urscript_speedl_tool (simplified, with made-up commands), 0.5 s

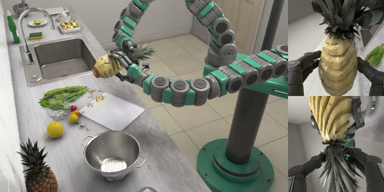R -52 572 1101, 26 -10 -96, 15 99 -6, 43, tips 0 -30 145, 12 25 146, -12 35 146. L -131 576 1046, -78 -15 60, -3 98 21, 73, tips 0 50 145, 12 -38 146, -12 -43 146. Camera 1645, 0 58 81, 100 1 0

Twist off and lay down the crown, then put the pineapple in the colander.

right: speedl(in_tool([0.001, -0.001, 0.000, -0.76, 0.01, -0.21]), a=5)
right: rq_move(203)
right: set_thumb([0.000, 0.000, 0.000])
right: set_index([0.000, -0.003, -0.001])
right: set_middle([0.000, -0.003, 0.000])
left: speedl(in_tool([0.000, 0.000, 0.000, 0.00, 0.00, 0.00]), a=5)
left: rq_move(138)
left: set_thumb([0.000, 0.000, 0.000])
left: set_index([0.000, 0.000, 0.000])
left: set_middle([0.000, -0.003, 0.000])
